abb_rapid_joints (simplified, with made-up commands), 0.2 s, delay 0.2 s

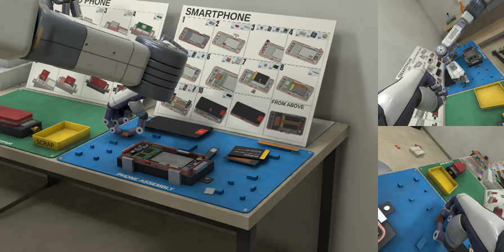R joints 60 35 -67 58 104 -73 -83, 603 -212 9, 0 0 -100, -8 100 0, 6, tips 18 31 107, 18 60 108, 6 44 65, -10 42 58, -22 41 53. L joints 75 5 -48 44 -88 81 123, 664 -38 227, -5 -20 -98, -3 98 -20, 0, tips 14 -39 123, 22 -48 125, 4 -49 124, -12 -51 122, -28 -53 110. Torso joints 725. Base. Camera -652 -806 561, 88 31 -36, 32 -95 -1
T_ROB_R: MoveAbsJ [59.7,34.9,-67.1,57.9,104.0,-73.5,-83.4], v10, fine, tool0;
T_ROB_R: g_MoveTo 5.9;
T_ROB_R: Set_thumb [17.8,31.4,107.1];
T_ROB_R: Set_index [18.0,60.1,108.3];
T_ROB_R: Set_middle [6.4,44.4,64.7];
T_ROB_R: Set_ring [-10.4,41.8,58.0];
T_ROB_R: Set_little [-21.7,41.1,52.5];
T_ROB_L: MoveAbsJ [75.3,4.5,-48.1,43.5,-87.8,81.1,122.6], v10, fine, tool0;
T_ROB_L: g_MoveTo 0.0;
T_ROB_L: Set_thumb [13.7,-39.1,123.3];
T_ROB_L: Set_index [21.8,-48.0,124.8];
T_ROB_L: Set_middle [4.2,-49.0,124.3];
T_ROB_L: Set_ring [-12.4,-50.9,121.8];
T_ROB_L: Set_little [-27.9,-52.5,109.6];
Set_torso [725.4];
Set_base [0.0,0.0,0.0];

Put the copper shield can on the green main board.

T_ROB_R: MoveAbsJ [56.6,48.2,-64.4,77.1,104.2,-70.3,-71.5], v400, fine, tool0;
T_ROB_R: g_MoveTo 0.0;
T_ROB_R: Set_thumb [18.4,34.8,105.1];
T_ROB_R: Set_index [18.6,55.2,106.1];
T_ROB_R: Set_middle [6.4,44.5,64.7];
T_ROB_R: Set_ring [-10.6,41.9,57.8];
T_ROB_R: Set_little [-21.1,40.3,53.1];
T_ROB_L: MoveAbsJ [75.2,4.6,-48.2,43.7,-87.8,81.0,122.7], v10, fine, tool0;
T_ROB_L: Set_thumb [14.1,-42.4,122.3];
T_ROB_L: Set_index [22.1,-50.2,124.8];
T_ROB_L: Set_middle [4.2,-48.7,124.2];
T_ROB_L: Set_ring [-12.4,-50.8,121.8];
T_ROB_L: Set_little [-27.8,-52.5,109.6];
Set_base [0.1,0.2,0.0];
